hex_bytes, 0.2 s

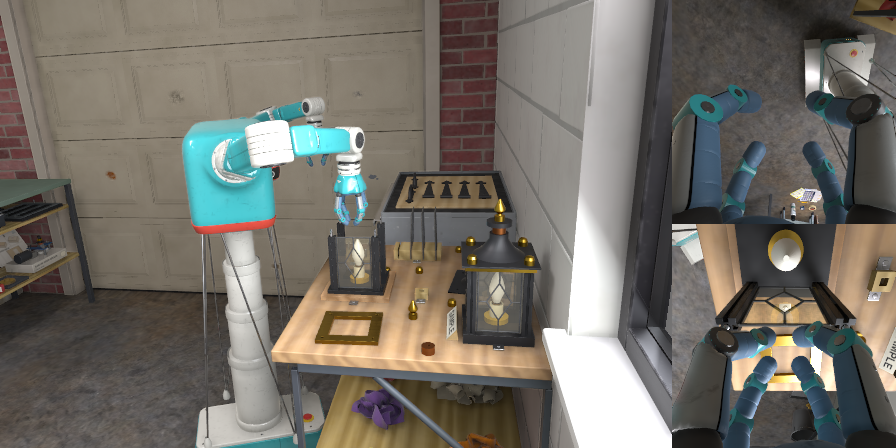R 18 419 1371, 0 100 0, 55 0 -83, 22, tips 0 -18 123, 18 0 124, 0 18 124, -17 0 123. L -97 389 2068, 0 100 1, 77 1 -64, 50, tips 0 31 124, 32 0 123, 0 -32 123, -32 0 123. Base. Camera 645, -2 30 95, 100 6 0

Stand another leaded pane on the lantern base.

806802801800800800D298008008008008008008008008008008008008038038018008008009B18008008008008008008008008008008008007CE8117B7
